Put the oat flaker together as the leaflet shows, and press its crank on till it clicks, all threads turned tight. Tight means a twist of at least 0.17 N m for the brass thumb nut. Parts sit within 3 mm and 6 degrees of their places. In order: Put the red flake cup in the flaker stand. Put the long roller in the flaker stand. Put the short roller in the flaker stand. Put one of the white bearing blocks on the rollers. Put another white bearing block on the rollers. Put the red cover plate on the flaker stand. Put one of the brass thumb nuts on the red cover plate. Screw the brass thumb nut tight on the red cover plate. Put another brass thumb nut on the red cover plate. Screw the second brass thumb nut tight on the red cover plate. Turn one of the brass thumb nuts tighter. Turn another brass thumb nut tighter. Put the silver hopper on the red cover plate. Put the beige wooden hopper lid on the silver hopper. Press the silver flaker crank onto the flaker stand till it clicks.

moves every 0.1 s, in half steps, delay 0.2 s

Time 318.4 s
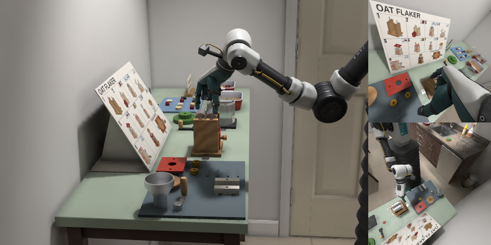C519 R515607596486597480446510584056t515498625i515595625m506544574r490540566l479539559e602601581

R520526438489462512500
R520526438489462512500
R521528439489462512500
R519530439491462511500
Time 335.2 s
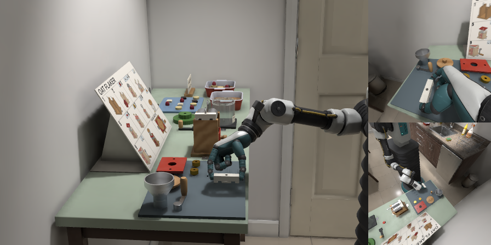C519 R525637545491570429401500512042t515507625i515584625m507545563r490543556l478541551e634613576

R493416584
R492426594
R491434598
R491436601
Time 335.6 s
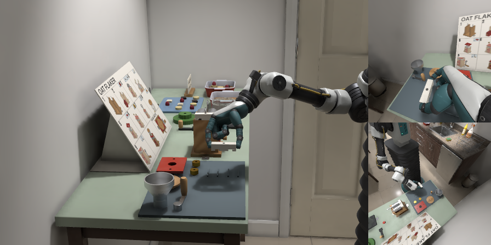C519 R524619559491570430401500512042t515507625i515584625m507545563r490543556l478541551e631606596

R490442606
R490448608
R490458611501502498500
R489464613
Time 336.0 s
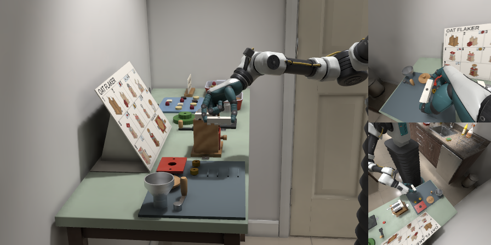C519 R522608580492570429401500512042t515507625i515584625m507545563r490543556l478541551e631585623

R489470616
R489478616
R488486617
R489494616500500500500
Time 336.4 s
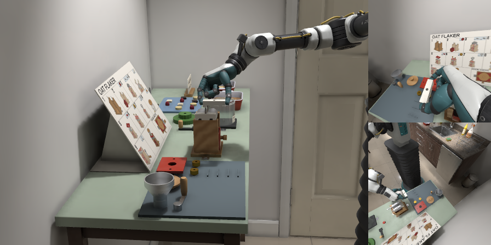C519 R520602603491571430401500513042t515507625i515584625m507545563r490543556l478541551e629560637

R491506614
R493516605
R494522583
R495522557
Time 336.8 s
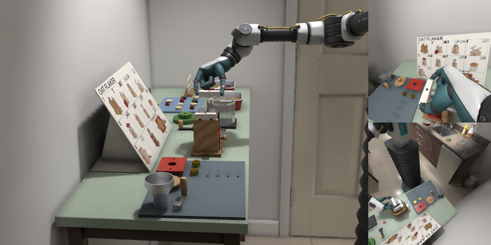C519 R518602627491571430401500513042t515507625i515584625m507545563r490543556l478541551e625558637

R498514527
R502506507
R504498498
R504496498502502501500
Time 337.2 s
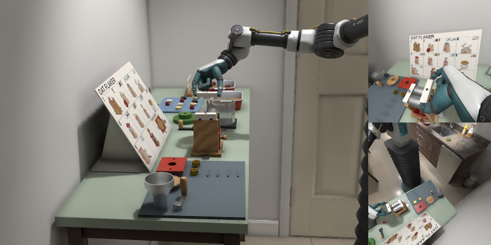C519 R517606637491570430401500512042t515507625i515584625m507545563r490543556l478541551e617565632

hold
hold
hold
hold
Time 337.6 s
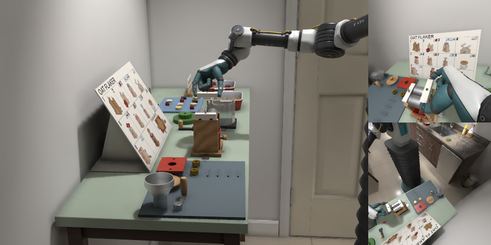C519 R517606637490571430401500513042t515507625i515584625m507545563r490543556l478541551e617565632

hold
R504494495
hold
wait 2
R501506496501500498500
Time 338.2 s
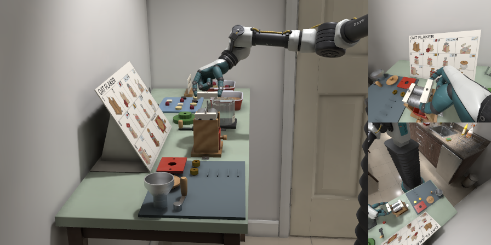C519 R517606637490571430401500513042t515507625i515584625m507545563r490543556l478541551e618564633

R501514493
R501518493
R501512496
R503506497
hold
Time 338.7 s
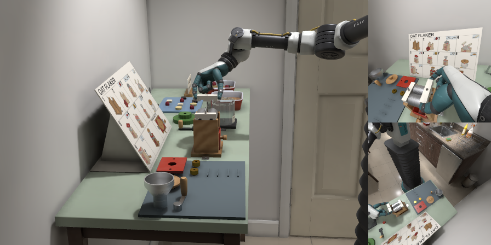C519 R517609637491571430401500513042t515507625i515584625m507545563r490543556l478541551e617566632

hold
hold
R503510497501502498500
R503522497
R503530497
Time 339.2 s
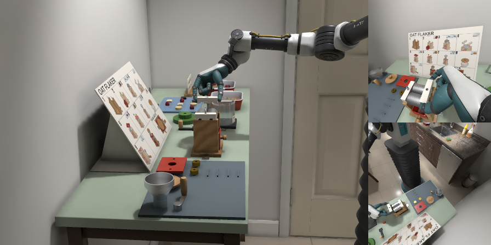C519 R517610637491571430401500513042t515507625i515584625m507545563r490543556l478541551e617567631

R501524498
R503522497
R503518497t501517499i501483499
Rt500506500i500494500
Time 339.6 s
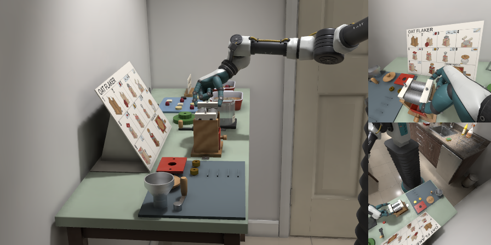C519 R517616637491571431401501514042t515507625i515584625m507545563r490543556l478541551e615569629

Rt500499500i500501500
R503498497500500500500t500497500i500503500
Rt500495500i500505500
Rt500494500i500507500m500499505r500498504l500500503
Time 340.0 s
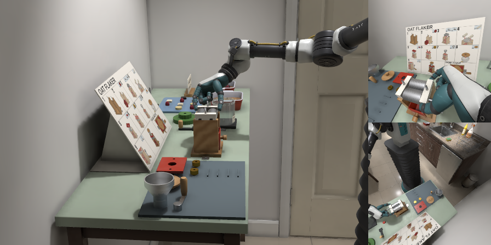C519 R517618637491571431401501514044t515506625i515585625m507545563r490543556l478541551e615570628

Rt500498500i500505500m500498507r500499503l500499503
Ri500502500m500498507r500498507l501498506
Rm500500506l500499504
Rm500501504r500500504l500500503
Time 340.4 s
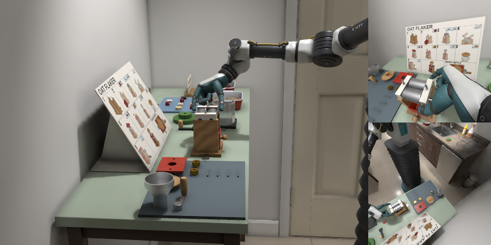C519 R517619637491571431401501514052t515501625i515593626m507543568r490542559l478541554e614571628

Rm500501503r500500502l500500502
Rr500500502
hold
Rl501500501
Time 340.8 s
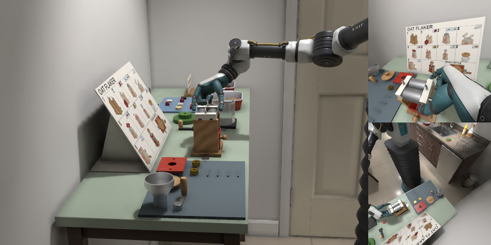C519 R517619637491571431401501514052t515502625i515593626m507544574r490540565l478540558e614571628

R503480497
R503456500
R503426503503500500500
R502404504506500500500
R494406492514500499500t500491500i500508500
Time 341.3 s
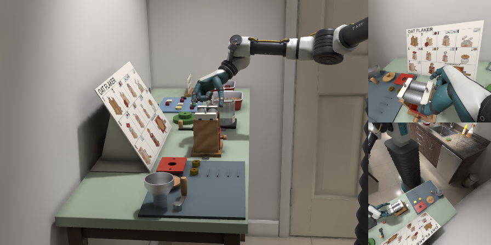C519 R517612637491572431401501514052t515502625i515593626m507544574r490541566l479540559e616567631

R484432467527500497500
R476460445536498495500
R472478435539498495500i500501500
R470488437538500496500
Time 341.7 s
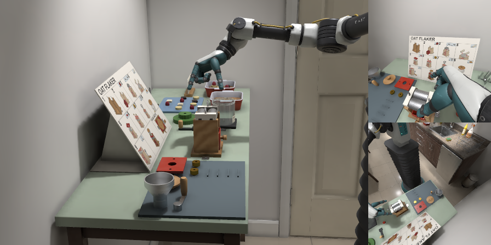C519 R515599635492580440401501514064t515493625i515601625m507544574r490541566l479540559e619561634

R469494438540500497500
R470498440541500496500
R470504440541500496500
R472508438542500494500
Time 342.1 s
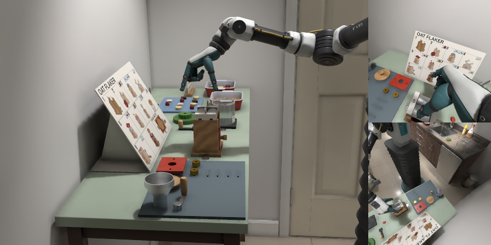C519 R508598623496594467401500513065t515493624i515601625m507544574r490541566l479540559e612573625

R472514438544500496500
R472518438544498496500
R472526438541498496500
R473530439541500496500
